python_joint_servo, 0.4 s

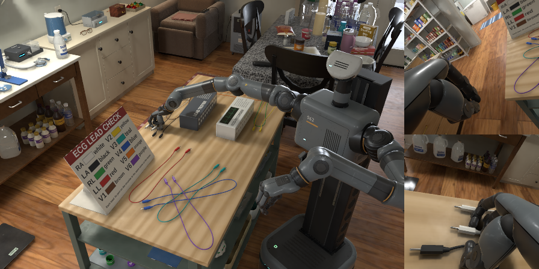R joints 28 90 -71 36 -56 32 -140, 437 -826 0, 29 12 -95, 9 -99 -10, 11, tips 18 27 107, 26 66 109, 6 44 75, -13 40 67. L joints 62 70 -38 114 76 -66 28, 617 140 291, 16 -11 -98, -84 51 -19, 0, tips 16 -40 123, 24 -51 124, 6 -50 124, -13 -52 121. Torso joints 570. Base. Camera 1279 655 1129, -51 -64 -57, -78 62 0
right.servo_j([0.486, 1.577, -1.237, 0.632, -0.974, 0.565, -2.447])
right.gripper.move(0.011)
right.move_thumb(0.018, 0.027, 0.107)
right.move_index(0.026, 0.066, 0.109)
right.move_middle(0.006, 0.044, 0.075)
right.move_ring(-0.013, 0.040, 0.067)
left.servo_j([1.090, 1.213, -0.657, 1.998, 1.320, -1.149, 0.480])
left.gripper.move(0.000)
left.move_thumb(0.016, -0.040, 0.123)
left.move_index(0.024, -0.051, 0.124)
left.move_middle(0.006, -0.050, 0.124)
left.move_ring(-0.013, -0.052, 0.121)
torso.move(0.570)
base.move(0.000, 0.000, 0.000)

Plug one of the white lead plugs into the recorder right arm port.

right.servo_j([0.488, 1.574, -1.234, 0.624, -0.971, 0.576, -2.455])
right.move_thumb(0.017, 0.027, 0.107)
right.move_index(0.026, 0.065, 0.109)
left.servo_j([1.091, 1.212, -0.657, 1.997, 1.320, -1.150, 0.480])
left.move_thumb(0.016, -0.043, 0.122)
left.move_index(0.024, -0.049, 0.124)
left.move_middle(0.006, -0.050, 0.123)
